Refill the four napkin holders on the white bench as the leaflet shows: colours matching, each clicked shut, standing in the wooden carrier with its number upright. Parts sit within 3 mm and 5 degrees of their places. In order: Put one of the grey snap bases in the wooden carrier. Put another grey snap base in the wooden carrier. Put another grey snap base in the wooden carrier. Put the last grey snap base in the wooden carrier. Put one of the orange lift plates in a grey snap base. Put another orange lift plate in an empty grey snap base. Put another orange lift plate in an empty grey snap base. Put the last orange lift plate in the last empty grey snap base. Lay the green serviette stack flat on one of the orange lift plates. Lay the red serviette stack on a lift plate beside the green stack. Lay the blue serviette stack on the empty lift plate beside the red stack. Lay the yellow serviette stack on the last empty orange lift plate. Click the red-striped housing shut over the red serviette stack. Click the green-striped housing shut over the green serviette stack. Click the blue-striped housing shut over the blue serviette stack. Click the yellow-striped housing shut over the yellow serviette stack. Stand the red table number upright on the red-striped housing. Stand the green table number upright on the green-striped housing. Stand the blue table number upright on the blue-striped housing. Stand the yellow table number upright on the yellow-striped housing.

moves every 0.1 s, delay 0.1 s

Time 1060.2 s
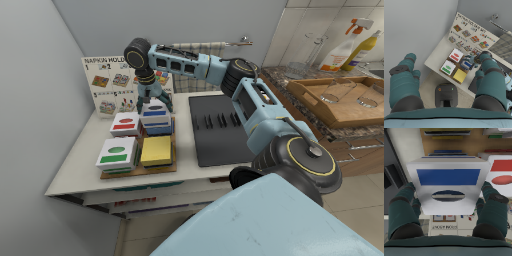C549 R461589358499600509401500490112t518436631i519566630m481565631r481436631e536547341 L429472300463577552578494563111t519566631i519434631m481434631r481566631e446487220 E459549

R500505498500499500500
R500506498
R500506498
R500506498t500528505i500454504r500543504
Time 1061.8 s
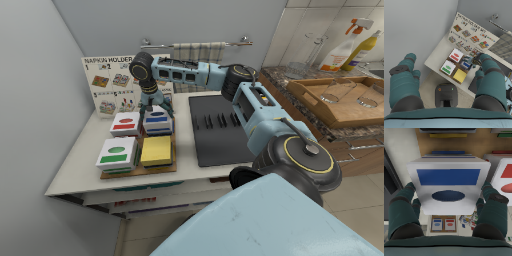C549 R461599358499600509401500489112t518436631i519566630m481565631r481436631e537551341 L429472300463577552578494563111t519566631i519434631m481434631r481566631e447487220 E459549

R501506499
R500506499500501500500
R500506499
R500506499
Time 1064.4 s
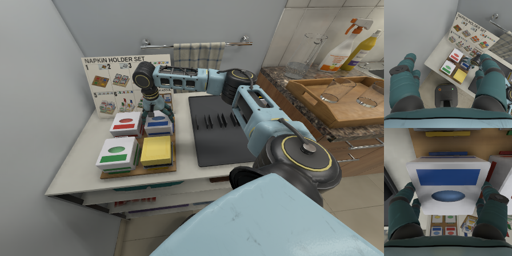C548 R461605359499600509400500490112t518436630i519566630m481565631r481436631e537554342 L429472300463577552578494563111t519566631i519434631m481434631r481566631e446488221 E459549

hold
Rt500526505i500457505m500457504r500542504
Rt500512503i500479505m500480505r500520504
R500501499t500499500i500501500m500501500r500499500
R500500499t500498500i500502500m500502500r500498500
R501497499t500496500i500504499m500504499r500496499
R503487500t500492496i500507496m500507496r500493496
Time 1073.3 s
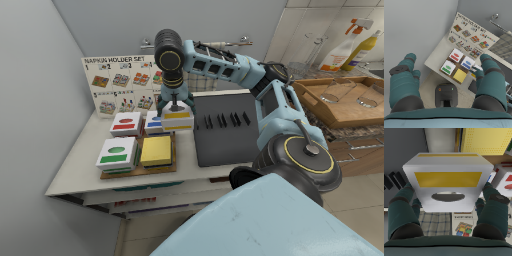C549 R482579340498597523401500490112t518435630i519567630m481565631r481436631e555548340 L429472300463577552578494563111t519566631i519434631m481434631r481566631e446487220 E459549

R457507448e448480503
R460511449e450487501
R468517458e457496499
R477521469
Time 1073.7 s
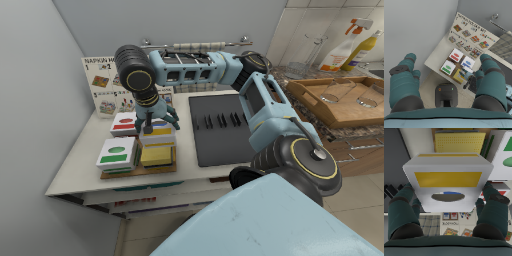C548 R468583324498597523401500490112t518435630i519567630m481565631r481436631e538542341 L429472300463577552578494563111t519566631i519434631m481434631r481566631e446487220 E459549

R488519482
R495514491
R499508496
R500504499
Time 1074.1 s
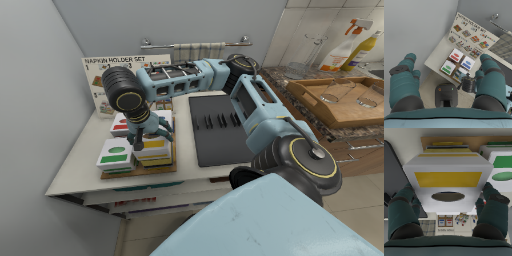C548 R465589319497597523401500490112t518435630i519567630m481565631r481436631e534544341 L429472300463577552578494563111t519566631i519434631m481434631r481566631e446487220 E459549

hold
R500500499
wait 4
R501500499
hold
hold
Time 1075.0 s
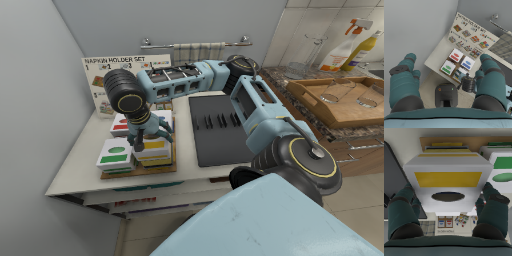C548 R465589319497597523401500490112t518435630i519567630m481565631r481436631e534545341 L429472300463577552578494563111t519566631i519434631m481434631r481566631e446487220 E459549

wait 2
R501501498500500499500
R502503498
R502505498
R501505499
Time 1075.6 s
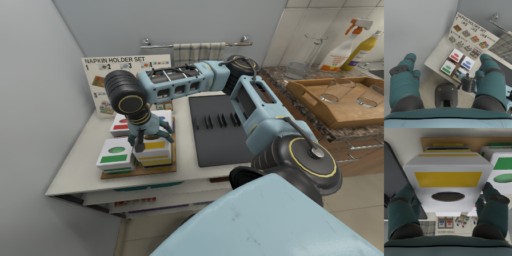C548 R465590319498597522401500490112t518435630i519567630m481565631r481436631e534545341 L429472300463577552578494563111t519566631i519434631m481434631r481566631e446487220 E459549

R500506499
R500506499
R500506499
R500506499
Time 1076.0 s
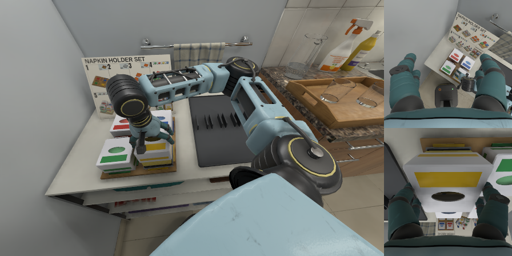C548 R465593319498597522401501490112t518435630i519567630m481565631r481436631e534546341 L429472300463577552578494563111t519566631i519434631m481434631r481566631e446487220 E459549

R500506499
R500506499
R500506499
R500506499
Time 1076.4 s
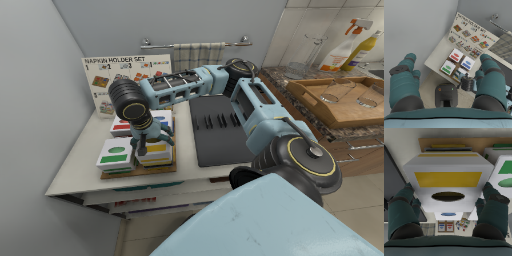C548 R465595319498597522401500490112t518435630i519567630m481565631r481436631e534547341 L429472300463577552578494563111t519566631i519434631m481434631r481566631e446487220 E459549

R501506499i500458505m500456504
R501506499
R500507498
R500507498
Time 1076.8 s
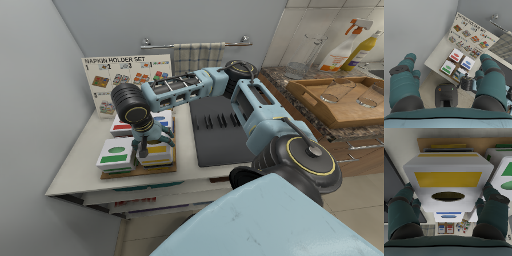C548 R465598319498597523401500490112t518435630i519567630m481565631r481436631e534549341 L429472300463577552578494563111t519566631i519434631m481434631r481566631e446487220 E459549

R500507499
R500506499
R500506499
R500506499
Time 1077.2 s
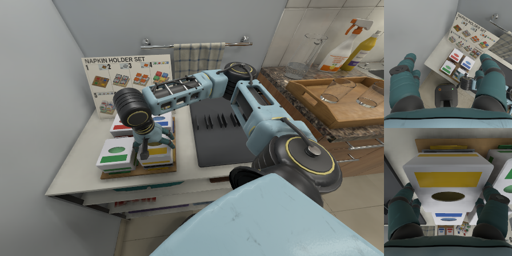C548 R465600319498597522401501490112t518435630i519567630m481565631r481436631e534550341 L429472300463577552578494563111t519566631i519434631m481434631r481566631e446487220 E459549

R500506499
R500506499
R500506499
R501506499
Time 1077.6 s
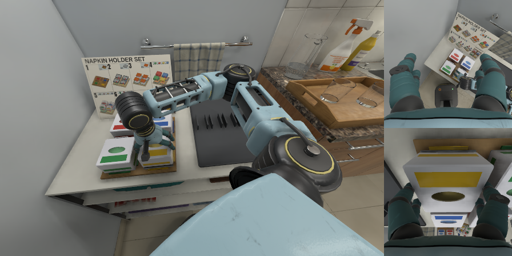C548 R465603319498597523401500490112t518435630i519567630m481565631r481436631e534551341 L429472300463577552578494563111t519566631i519434631m481434631r481566631e446487220 E459549

R501506499
hold
hold
hold
